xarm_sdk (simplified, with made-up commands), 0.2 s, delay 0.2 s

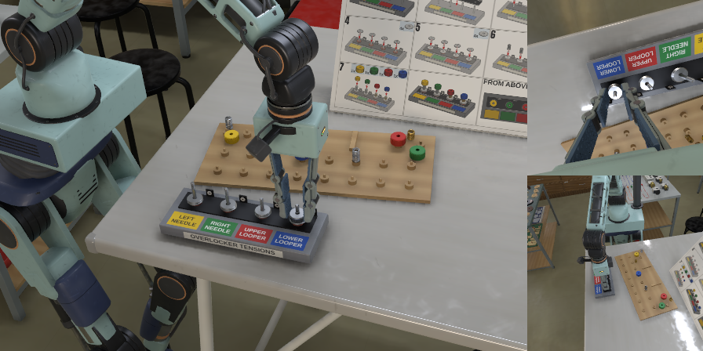R 568 -84 62, 0 0 -100, -99 -14 0, 26. Base. Camera 1003 -885 870, -40 66 -63, 88 46 -8
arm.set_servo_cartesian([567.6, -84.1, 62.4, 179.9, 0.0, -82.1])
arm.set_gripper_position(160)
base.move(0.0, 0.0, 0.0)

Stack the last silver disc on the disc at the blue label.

arm.set_servo_cartesian([567.9, -84.1, 55.6, 180.0, -0.1, -82.1])
arm.set_gripper_position(124)
